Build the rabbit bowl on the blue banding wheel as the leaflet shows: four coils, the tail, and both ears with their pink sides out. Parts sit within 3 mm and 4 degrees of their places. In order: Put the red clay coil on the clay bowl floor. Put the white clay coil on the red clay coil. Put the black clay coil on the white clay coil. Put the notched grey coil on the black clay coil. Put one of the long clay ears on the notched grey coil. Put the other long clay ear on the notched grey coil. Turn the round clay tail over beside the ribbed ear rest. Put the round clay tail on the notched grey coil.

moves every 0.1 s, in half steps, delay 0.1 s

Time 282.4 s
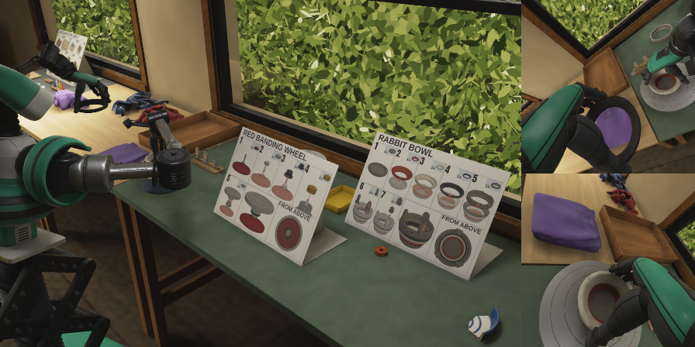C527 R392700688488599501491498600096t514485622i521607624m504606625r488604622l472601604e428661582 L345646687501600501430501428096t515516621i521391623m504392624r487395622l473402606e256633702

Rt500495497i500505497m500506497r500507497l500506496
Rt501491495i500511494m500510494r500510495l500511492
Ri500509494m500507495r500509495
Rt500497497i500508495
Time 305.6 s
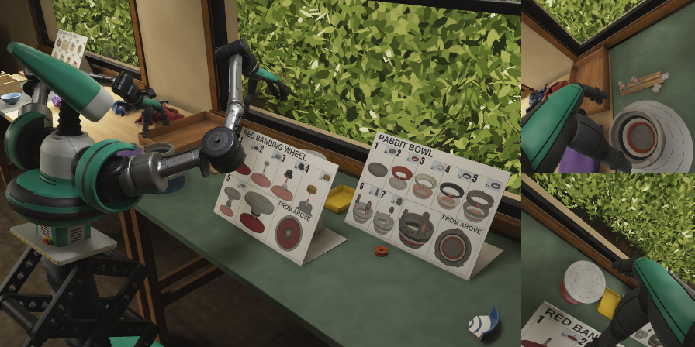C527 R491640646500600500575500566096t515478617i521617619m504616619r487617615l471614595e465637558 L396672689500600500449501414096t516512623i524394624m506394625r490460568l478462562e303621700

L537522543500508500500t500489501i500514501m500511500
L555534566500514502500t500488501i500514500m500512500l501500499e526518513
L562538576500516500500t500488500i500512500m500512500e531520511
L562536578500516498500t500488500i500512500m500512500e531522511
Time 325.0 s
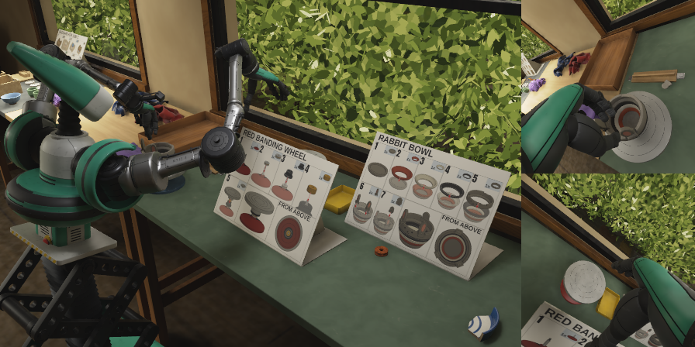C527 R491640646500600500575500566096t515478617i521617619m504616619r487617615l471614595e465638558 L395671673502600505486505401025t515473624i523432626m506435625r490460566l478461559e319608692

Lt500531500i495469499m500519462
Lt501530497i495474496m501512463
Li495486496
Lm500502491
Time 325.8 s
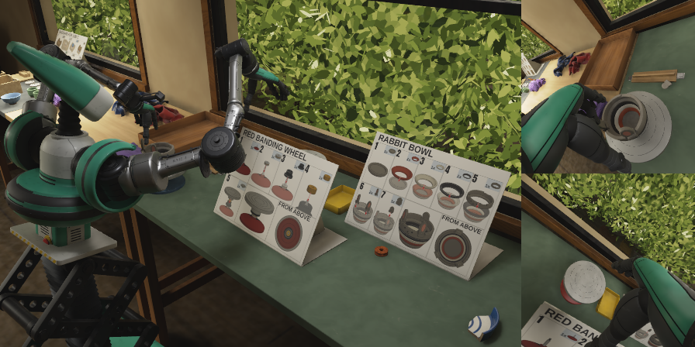C527 R491640646500600500575500566096t515478617i521617619m504616619r487617615l471614595e465638558 L395671673502600505486505401071t515512623i515396624m506456575r490460566l478461559e319608692

hold
L537500521506496501500t500491501i500504501
L576498542512492502500t500485501i500510501
L600500554516490503500t500485501i500512501e584498474
L600500554518490501500t500487500i500508499e582500470
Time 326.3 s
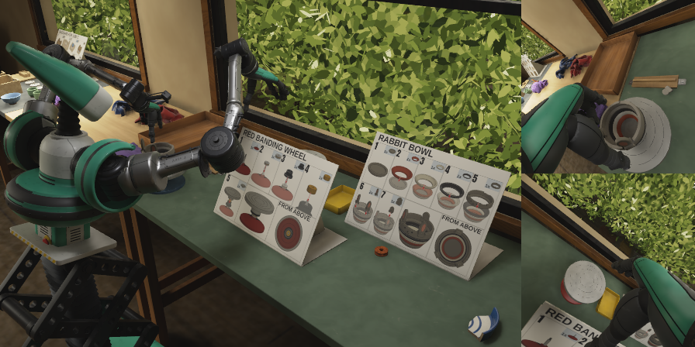C527 R491639646500600500575500566096t515478617i521617619m504616619r487617615l471614595e465638558 L401671677502600508488508401060t516504624i515402626m506456574r490460566l478461559e325608691

L598500554518490501500t499486500i499509499e585506468
L597500551518490501500t499486500i499510500e585514468
L595514551518490499500t500488500i500512500e587524464
L589532548520490499500t500491500i500512500
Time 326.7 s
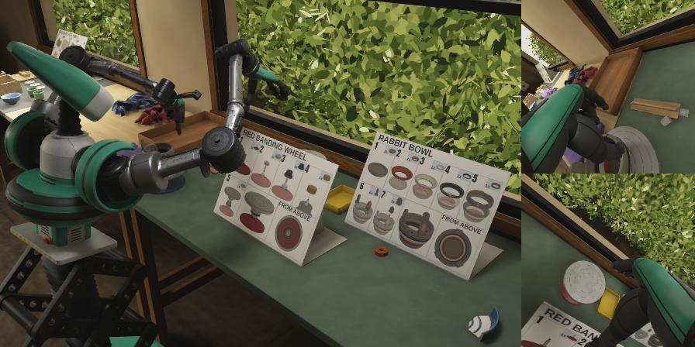C527 R491640646500600500575500566096t515478617i521617619m504616619r487617615l471614595e465637558 L421671688498598519495519402036t515486624i515416625m506456574r490460566l478461559e342610685

L572556539514492500500t500501500i500502500
L550572527508496499500t501495499i501506499m500500499r500500499l501500499
L526584515t500499500i500504500m500500501r500500501l501500501
L511590508t500498500i500505500m501500500r499500500l501500500
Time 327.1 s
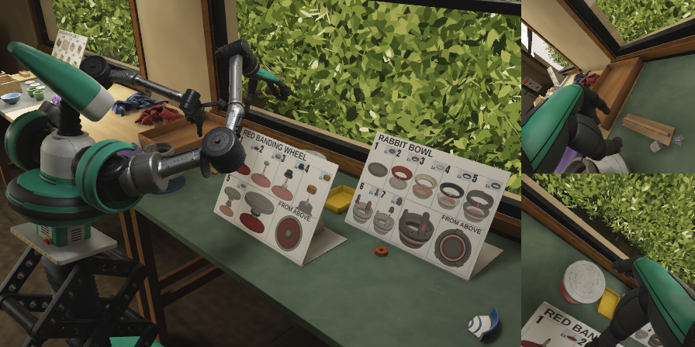C527 R492640646500600500575500566096t515478617i521617619m504616619r487617615l471614595e465638558 L436681696496596527500527404025t515480624i515424625m506456574r490460565l479461559e357618680

L502594502t500492499i501510499m500500498r500500498l500500498
L500594500t500499500i500502500m500500501r500501500l499500500e519560518
L500594500t500501500i500498500m500500501r500500501l500500501e514572523
L500590502e513568518
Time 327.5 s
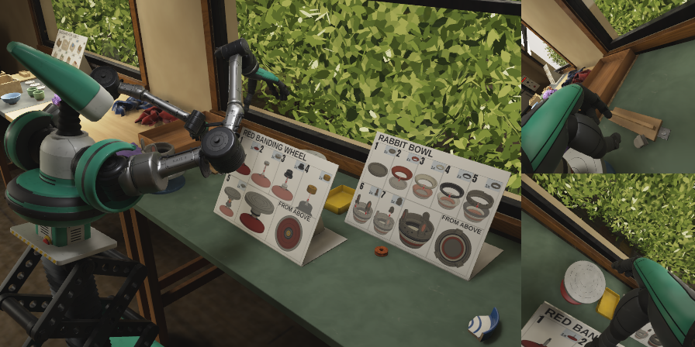C527 R491640646500600500575500566096t515478617i521617619m504616619r487617615l471614595e465638558 L437699697497596528500528404014t515474624i516433625m506456573r490460565l479461558e362628682

L500556502e511540506
hold
L500498500
hold
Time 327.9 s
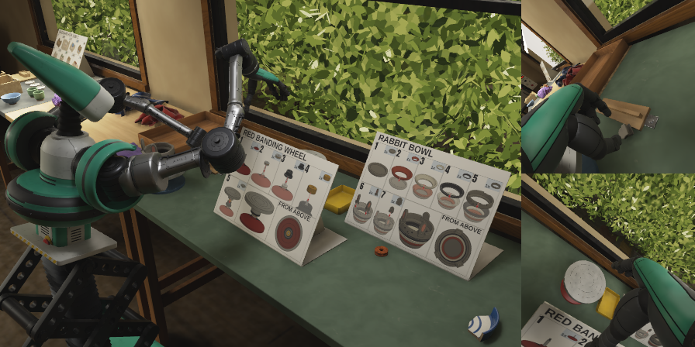C527 R492640646500600500575500566096t515478617i521617619m504616619r487617615l471614595e465638558 L437711697497596528500528404020t515477624i516429625m506456574r490460566l479461560e364638684

hold
L499518504
L501534508e503530507
L500544510e502544511
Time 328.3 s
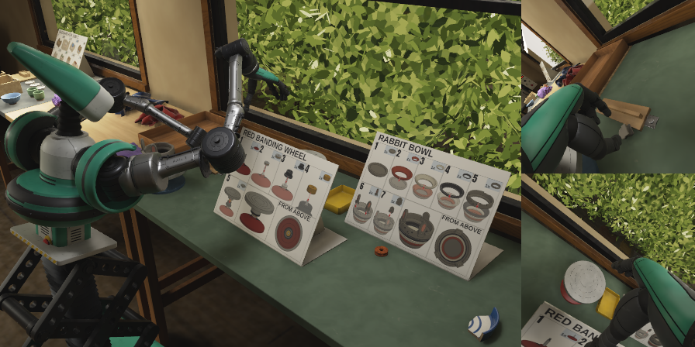C527 R491640646500600500575500566096t515478617i521617619m504616619r487617615l471614595e465638558 L437712697497596528500528404020t515477624i516428625m506456574r490460566l479461560e364638685

L500538510e503540509
L498532510e501524504
L499524508
L499512504
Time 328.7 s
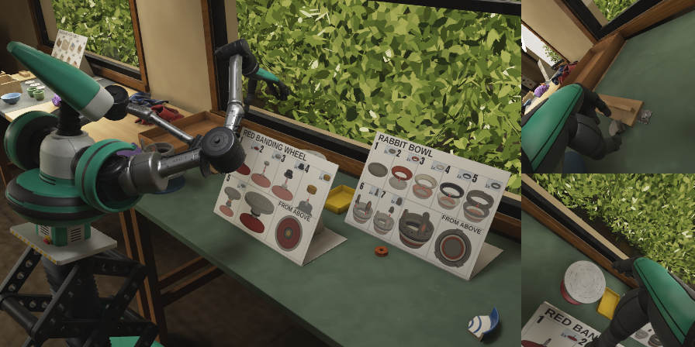C527 R491640646500600500575500566096t515478617i521617619m504616619r487617615l471614595e465638558 L437720699497596528500528404020t515477624i516428625m506456574r490460566l479461560e364645686

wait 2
Lt500498500i500502500
Lt500496500i500504500
hold
Lt500497500i500504500
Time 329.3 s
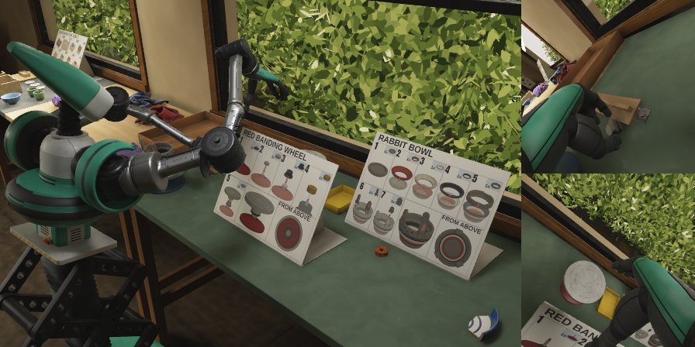C527 R492640646500600500575500566096t515478617i521617619m504616619r487617615l471614595e465638558 L437722700497596528500528404017t515476624i516430625m506456574r490460566l479461560e364646686

Lt500497500i500504500
Lt500497500i500504500
Lt500497500i500504500
Lt500497500i500504500
Lt500501500i499500500
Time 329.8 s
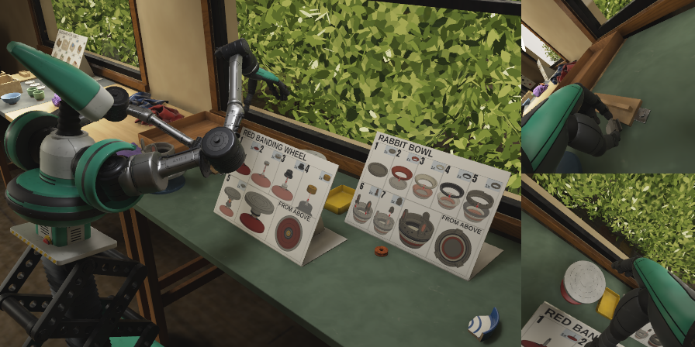C527 R492640646500600500575500566096t515478617i521617619m504616619r487617615l471614595e465638558 L437722700497596528500528404010t515471624i516436626m506456574r490460566l479461560e364646686

Lt500497499i500504499r500500499
Lt500492498i501508497m500500497r500500497l500500498
Lt501489497i502511496l501500497
L500496500m500500497r500500497
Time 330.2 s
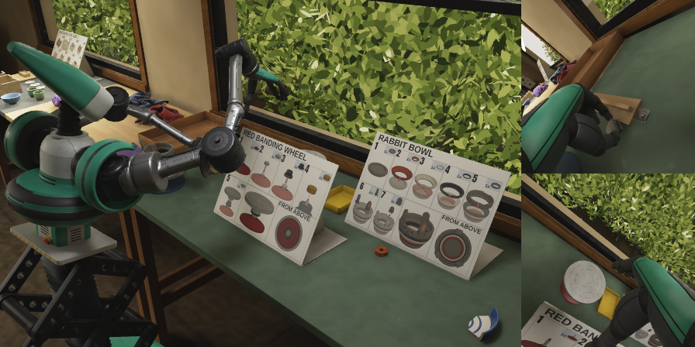C527 R492640646500600500575500566096t515478617i521617619m504616619r487617615l471614595e465638558 L437722700497596528500528404009t515471624i515438625m507456572r490460564l479461558e364646686

L500476500t501489497m500500497r500500497l501499497
L500452500500502500500i501509498m500500497r500500497
L509444506499508504500m500500497r500500497l500500498
L520452514497514508500m500500497r500500497l500500498
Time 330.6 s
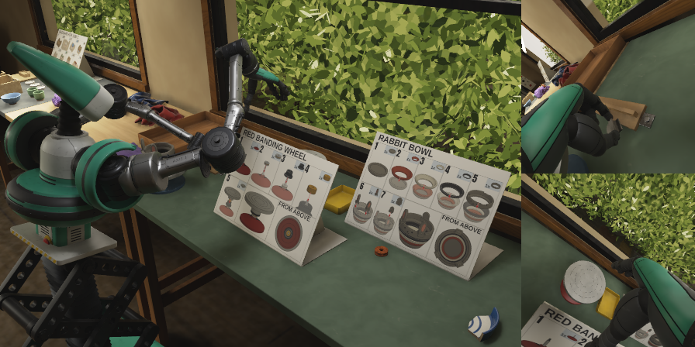C527 R492640646500600500575500566096t515478617i521617619m504616619r487617615l471614595e465638558 L437716700497596528499528404008t515470624i516438625m507456569r490460561l479460555e363644687

L531472522492522511500
L538486527490528512500m500500497r500499497l500499498
L542496530490532512500
L544498530492534513500m500500497l500499498e502504498
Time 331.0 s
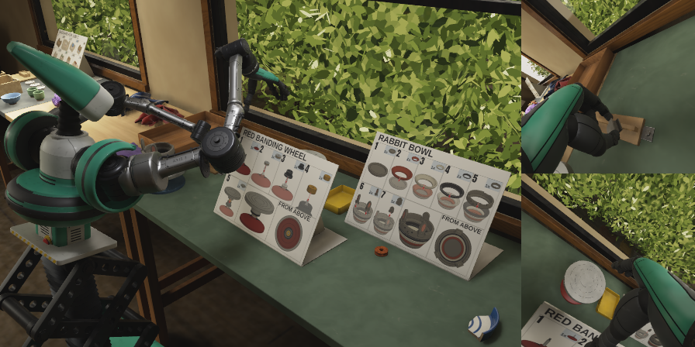C527 R492640646500600500575500566096t515478617i521617619m504616619r487617615l471614595e465638558 L444711704494597523482522404008t515470624i515438625m507456565r490459558l479459552e362641687

L544498530492534513500e509504493
L546498530490534512500m500499498r500498499l500499499
L544498530489534514500
L544498528490534512500
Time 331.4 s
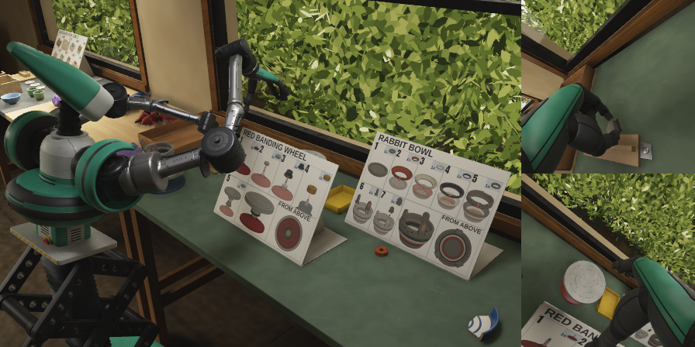C527 R492640646500600500575500566096t515478617i521617619m504616619r487617615l471614595e465638558 L452711710489598519458513410008t515470624i515437625m507455563r490458556l478458551e363643686

L544498526490534512500
L542504526490532512500e524542480
L531524520494524509500e522552479
L518542511497514506500e515552484
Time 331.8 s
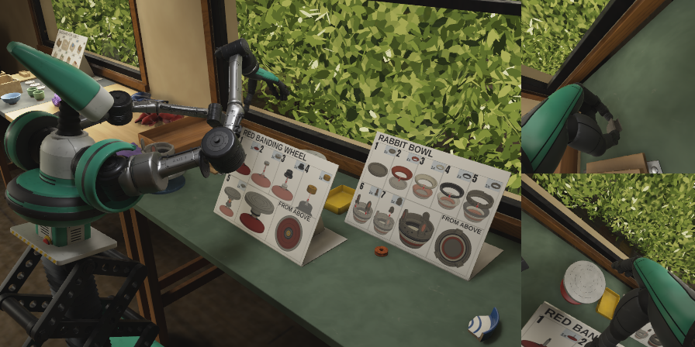C527 R491640646500600500575500566096t515478617i521617619m504616619r487617615l471614595e465638558 L460711715483598515439501421008t515470624i515437625m507455562r490457556l478458551e367649683

L509532506e506532489
L502516502500502500500
hold
hold
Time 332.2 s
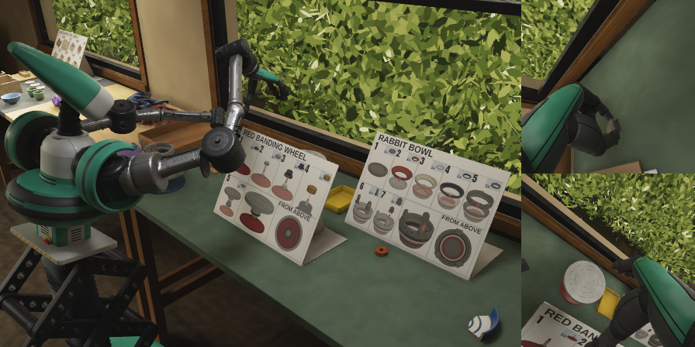C527 R492640646500600500575500566096t515478617i521617619m504616619r487617615l471614595e465638558 L462717717482597515436500423008t515470624i515437625m507455562r490457556l478458551e370656681

hold
L502516500
L502530500e501526494
L500534498e499530496
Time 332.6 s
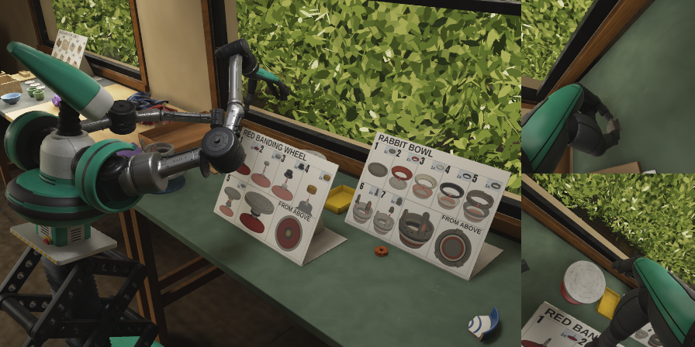C527 R491640646500600500575500566096t515478617i521617619m504616619r487617615l471614595e465638558 L462719717483597515436500423008t515470624i515437625m507455562r490457556l478458551e370656680

L498522500t500493499i501508498e498522500
L498510500t500498499i500503499
Lt500501500i500499500
Lt500501500
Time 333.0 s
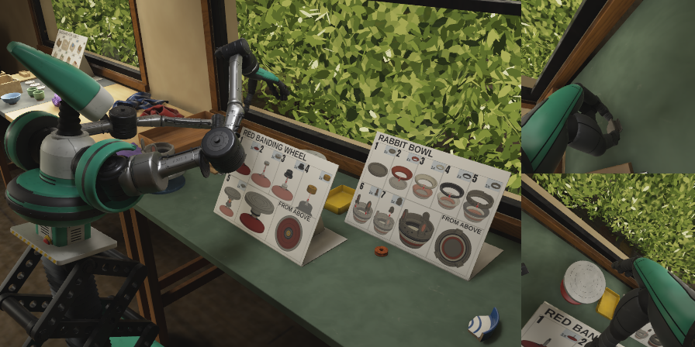C527 R491640646500600500575500566096t515478617i521617619m504616619r487617615l471614595e465638558 L462723717483597515436500423010t515471624i515437625m507455562r490457556l478458551e370661680

L500500500t500501500i500498500
Lt500502500i500498500
Lt500506500i500493500m500500502r500501501l500501501
Lt500506500i500493500m500501506r500503503
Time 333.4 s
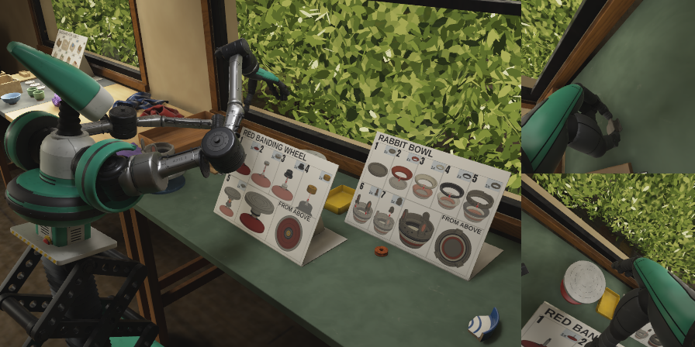C527 R492640646500600500575500566096t515478617i521617619m504616619r487617615l471614595e465638558 L462723717483597515436500423013t515473624i515434625m507455562r490457556l478458551e370661680

Lm500502507r500502506l501502505
Lm500501507l501501503
L500498500498500498500m499500506r500500503l501501506
L498498502492500488500r500500502
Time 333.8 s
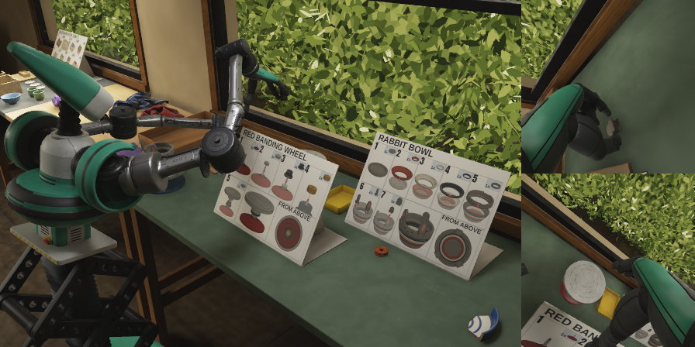C527 R492640646500600500575500566096t515478617i521617619m504616619r487617615l471614595e465638558 L462723717483597515436500423021t515478624i515428625m507457571r490460562l479460555e370661680

L493500505483500479500r500500502l500501504
L488500508478500474500m500500501r500500502
L488500508474502473500r500500502l500500501
L489500506474502473500r500500502
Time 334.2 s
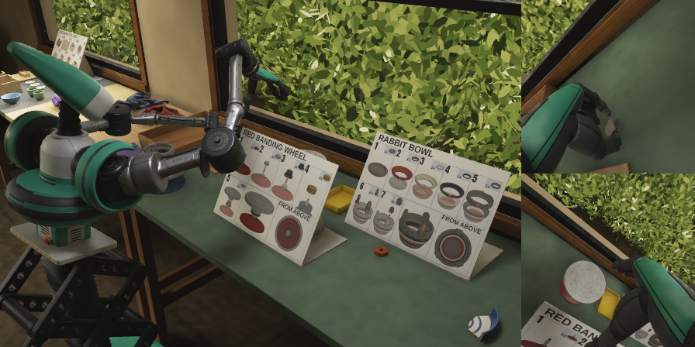C527 R491640646500600500575500566096t515478617i521617619m504616619r487617615l471614595e465638558 L461723717497600504436501423021t515478624i515428625m506457574r491460564l479461559e363661688

L491500507476500474500
L491500505476500472500
L491500507476500472500e450514532
L489502506476500474500e451516528
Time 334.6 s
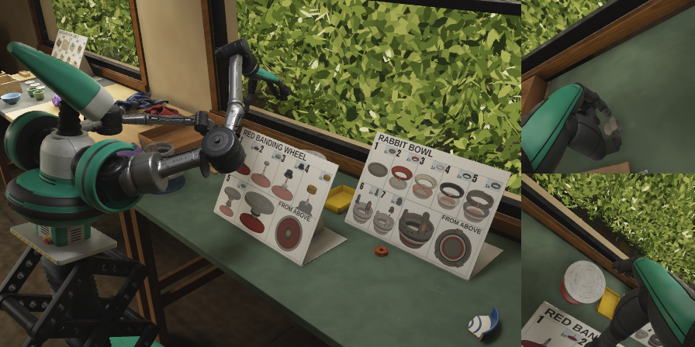C527 R492640646500600500575500566096t515478617i521617619m504616619r487617615l471614595e465638558 L460722718516598487436501424021t515478624i515428625m506457574r491460566l479461560e353664696

L491500507476500474500e455518523
L491502505476500472500
L491502507476500472500
L491504505476500472500
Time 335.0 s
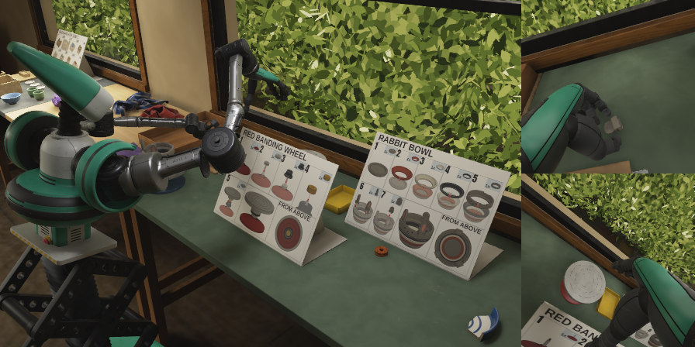C527 R492640646500600500575500566096t515478617i521617619m504616619r487617615l471614595e465638558 L459722718534590473436501423021t515478624i515428625m506457574r491460566l479461560e344667701

L491502505476500474500
L493502503485500483500
hold
hold
